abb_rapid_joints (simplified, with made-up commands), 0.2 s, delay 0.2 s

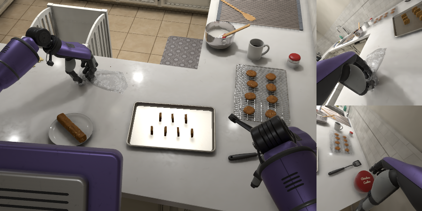R joints 114 14 -90 84 -107 84 -109, 853 8 250, 0 0 -100, 100 0 0, 168, tips 26 -18 216, 37 182 218, 7 183 219, -22 184 213, -49 181 180. L joints -23 75 46 78 90 -70 -29, 581 1019 24, 2 0 -100, -100 7 -2, 20, tips 27 -63 215, 36 -108 218, 7 -110 218, -22 -108 213, -48 -112 191. Torso joints 407. Camera 129 -352 1282, 38 58 -72, 83 -55 0
T_ROB_R: MoveAbsJ [113.6,14.0,-90.0,84.2,-107.1,84.0,-108.9], v10, fine, tool0;
T_ROB_R: g_MoveTo 168.0;
T_ROB_R: Set_thumb [26.1,-18.5,216.2];
T_ROB_R: Set_index [36.9,182.3,218.3];
T_ROB_R: Set_middle [6.9,183.1,219.3];
T_ROB_R: Set_ring [-21.9,183.8,212.8];
T_ROB_R: Set_little [-49.1,180.7,180.0];
T_ROB_L: MoveAbsJ [-22.9,74.8,46.0,77.7,90.4,-69.9,-28.8], v10, fine, tool0;
T_ROB_L: g_MoveTo 19.9;
T_ROB_L: Set_thumb [27.2,-62.9,214.5];
T_ROB_L: Set_index [36.4,-107.6,218.1];
T_ROB_L: Set_middle [7.4,-110.4,218.0];
T_ROB_L: Set_ring [-21.6,-108.1,212.7];
T_ROB_L: Set_little [-48.5,-111.6,190.8];
Set_torso [406.9];

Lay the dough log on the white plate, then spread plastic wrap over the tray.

T_ROB_R: MoveAbsJ [113.6,13.9,-90.0,84.1,-107.1,84.0,-108.9], v10, fine, tool0;
T_ROB_L: MoveAbsJ [-23.0,74.8,45.8,77.6,90.3,-70.0,-28.8], v10, fine, tool0;
T_ROB_L: g_MoveTo 14.7;
T_ROB_L: Set_thumb [27.3,-65.9,214.6];
T_ROB_L: Set_index [36.4,-104.4,218.1];
T_ROB_L: Set_middle [7.4,-108.4,218.0];
T_ROB_L: Set_ring [-21.6,-105.9,212.7];
T_ROB_L: Set_little [-48.5,-109.3,190.8];
